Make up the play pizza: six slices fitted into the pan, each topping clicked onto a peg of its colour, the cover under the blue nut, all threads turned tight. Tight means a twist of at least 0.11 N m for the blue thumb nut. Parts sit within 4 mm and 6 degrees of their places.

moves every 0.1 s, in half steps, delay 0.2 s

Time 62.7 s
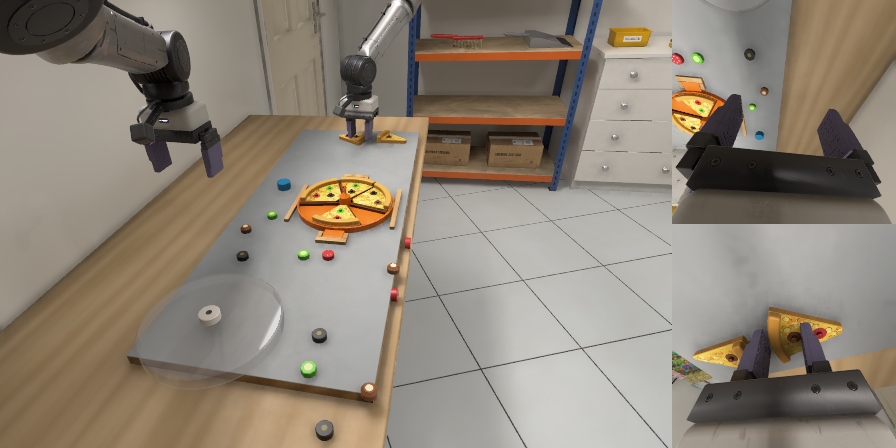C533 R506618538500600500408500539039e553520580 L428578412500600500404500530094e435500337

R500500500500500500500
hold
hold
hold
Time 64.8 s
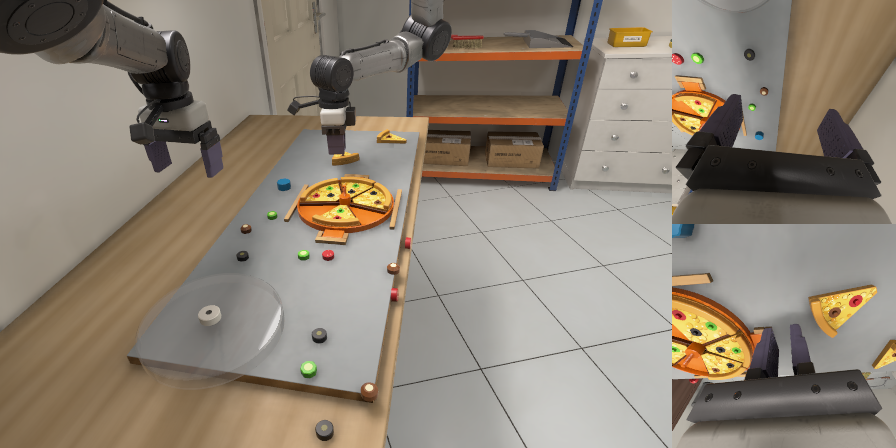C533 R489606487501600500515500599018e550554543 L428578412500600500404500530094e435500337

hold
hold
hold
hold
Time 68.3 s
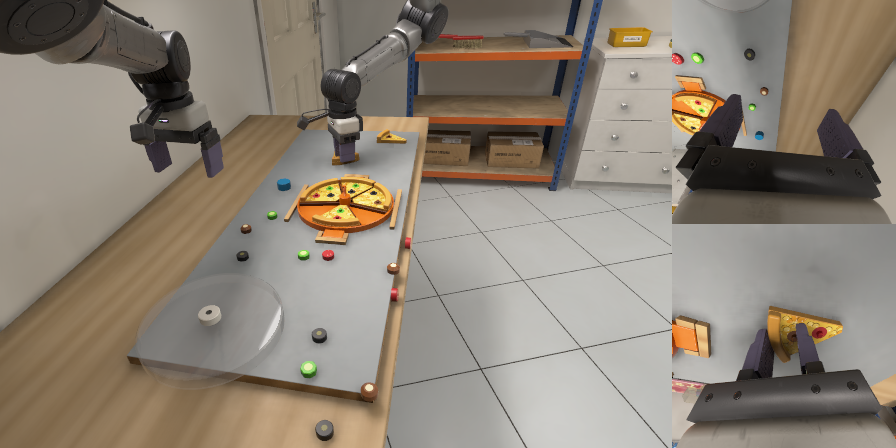C533 R494618504500600500467500594030e550545557 L428578412500600500404500530094e435500337

R498466492500504500500
R489450470500520500500
R481446441500540500500
R475464411500560500500
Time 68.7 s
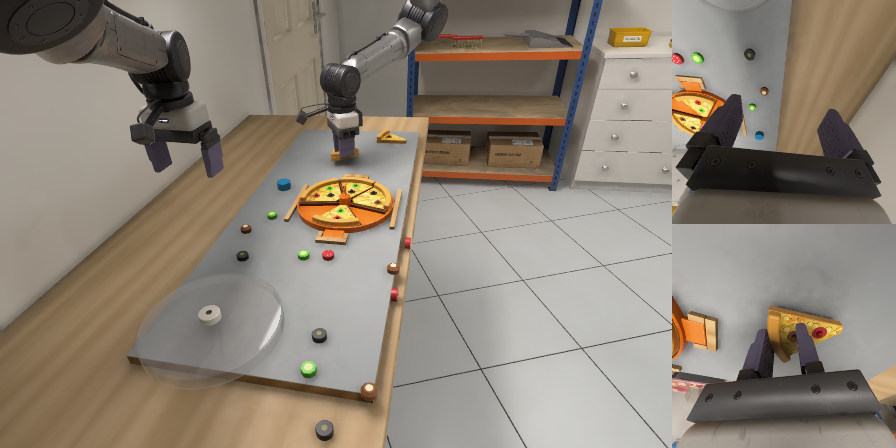C533 R494613503500600500469500595030e550545557 L428578412500600500404500530094e435500337

R471486396500574500500
R471496396500580500500e493558377
R471498402500580500500
R472500406500580500500
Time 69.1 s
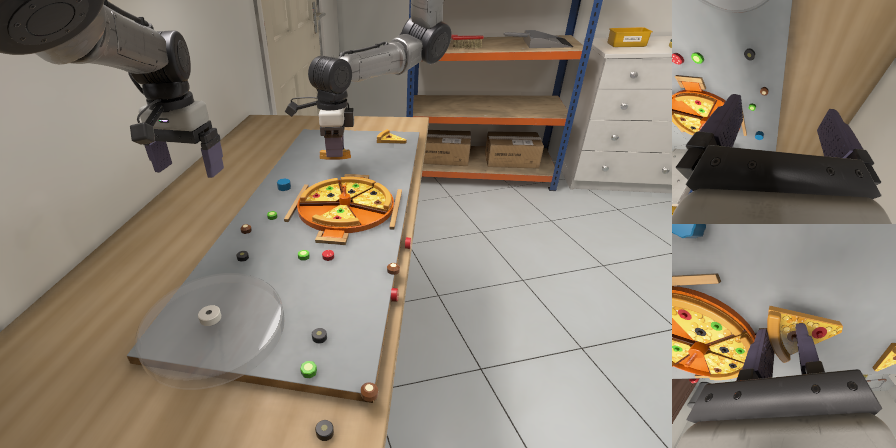C533 R487606481500600500523500597030e549558534 L428578412500600500404500530094e435500337

R473500404500580500500
R472500400500580500500
R469500395501578502500
R470504394501566502500e483496378
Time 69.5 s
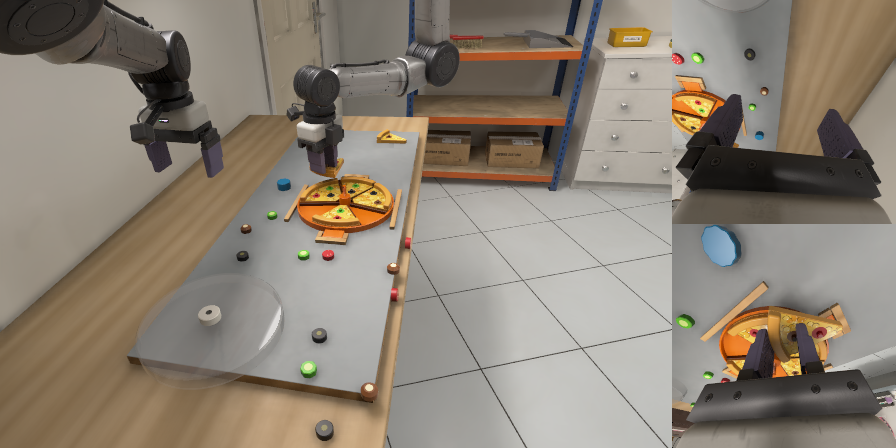C533 R481606460501600500574500567030e548564505 L428578412500600500404500530094e435500337

R473508402500550500500
R480516435500528500500
R490520463
R497514488
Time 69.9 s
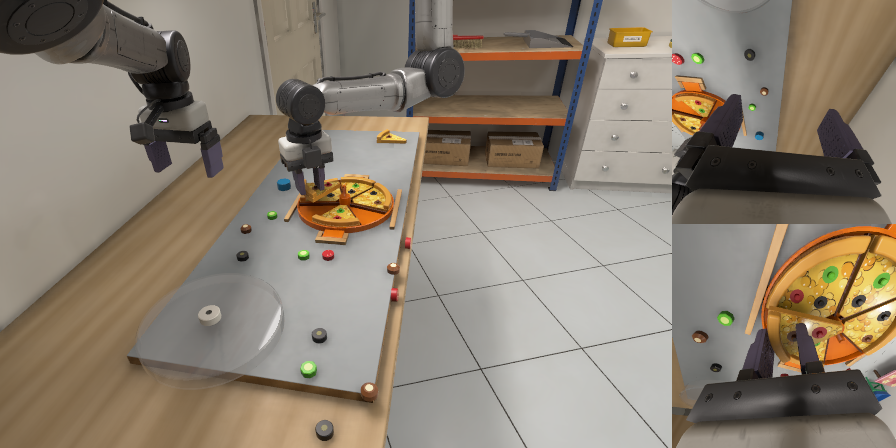C533 R475608442501600500593499536030e545563487 L428578412500600500404500530094e435500337

hold
hold
hold
hold
hold
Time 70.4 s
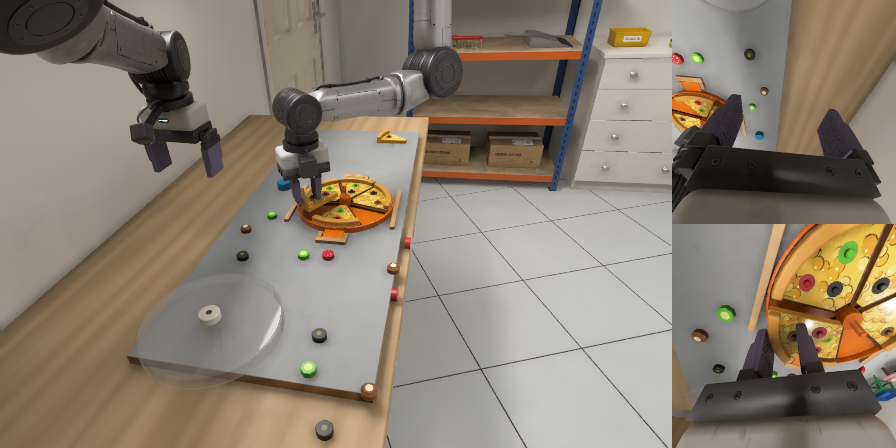C533 R474610439500600500594500535030e543562482 L428578412500600500404500530094e435500337

hold
R500514500498500501500
R500526500496502499500
R500530500
R499528498498500501500
R498516499
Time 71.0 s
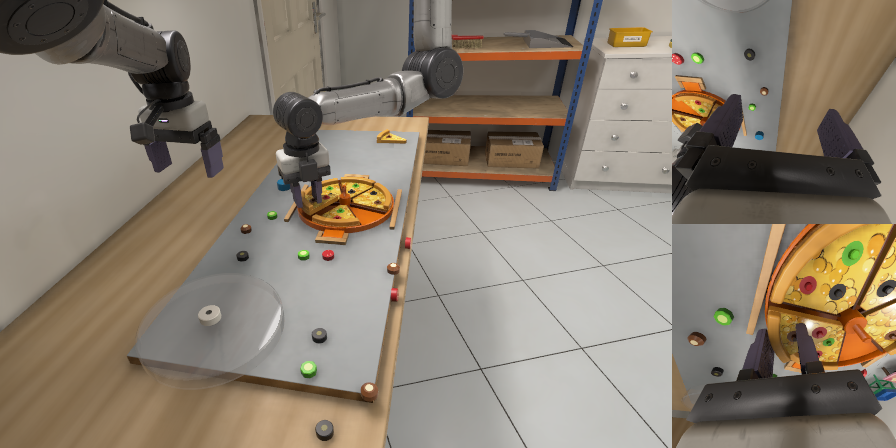C533 R474614439501600498594500534030e543562483 L428578412500600500404500530094e435500337

R500506500
hold
hold
R501500502500500500510
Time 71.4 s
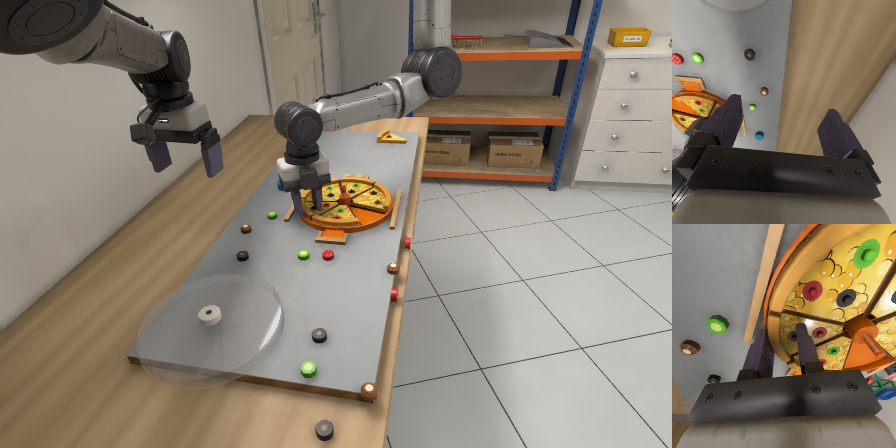C533 R474617439501600498594500534030e543562483 L428578412500600500404500530094e435500337

R500500500500500500505
hold
hold
R500500500
hold
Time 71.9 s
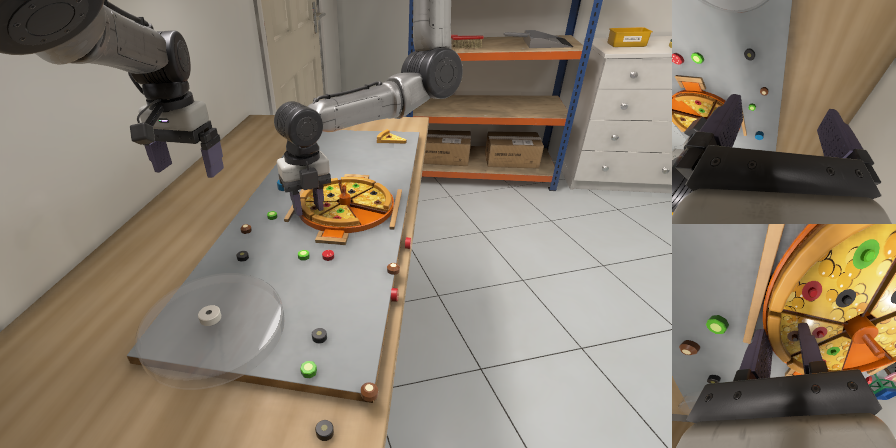C533 R474617439501600498594500534035e543562483 L428578412500600500404500530094e435500337

hold
R501484502
R505468509
R520462540500506500500e529502529
R535468575500514500500e551504550
R549482603500522500500e570500559
